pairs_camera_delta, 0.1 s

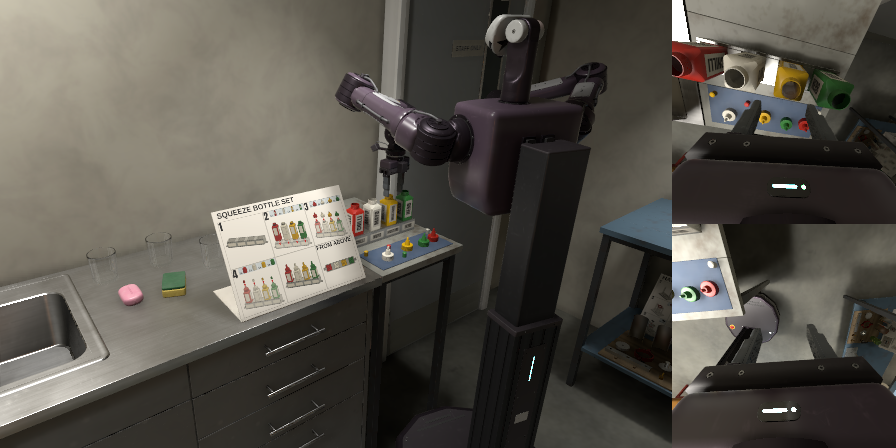R 544 -157 1767, -1 92 39, 79 -23 57, 64. L 205 -119 1743, -1 92 39, 71 -27 65, 64. Base. Camera 751, 1 -92 -39

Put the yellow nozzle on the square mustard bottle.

R: position x=+0 y=+0 z=-1 rotation rx=+0.1 ry=+0.0 rz=-0.1 | L: position x=+22 y=+20 z=-49 rotation rx=+0.1 ry=-10.6 rz=-4.5 | base forward=+0 left=+0 turn_left=+0.0
